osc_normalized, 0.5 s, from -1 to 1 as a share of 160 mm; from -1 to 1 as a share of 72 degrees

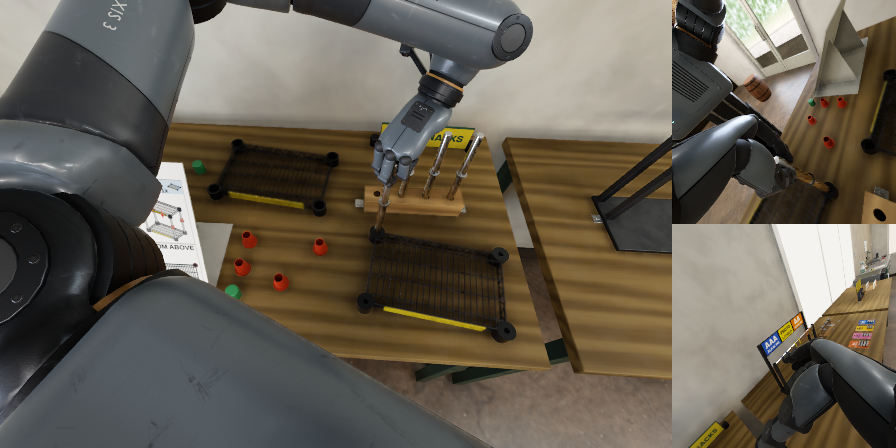R 467 -345 410, 59 61 -53, 72 -70 0, 96, tips 17 -13 122, 29 106 123, 6 107 125, -18 107 121. L 476 117 239, 2 0 -100, 97 -24 2, 6, tips 18 -35 123, 25 -59 125, 6 -56 124, -13 -42 57. Base. Camera 111 32 644, 47 25 -85, 47 -88 0

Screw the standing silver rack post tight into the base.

[0.000, 0.000, 0.000, 0.000, 0.000, 0.000, -1.00, 0.000, 0.000, 0.000, 0.000, 0.000, 0.000, 0.000, 0.000, 0.000, 0.000, 0.000, 0.000, 0.004, -0.007, -0.003, 0.008, -0.007, -0.463, 1.00, 0.000, -0.035, -0.019, 0.001, 0.032, -0.014, 0.000, 0.018, -0.010, 0.000, 0.000, 0.000, 0.000, 0.000, 0.000]
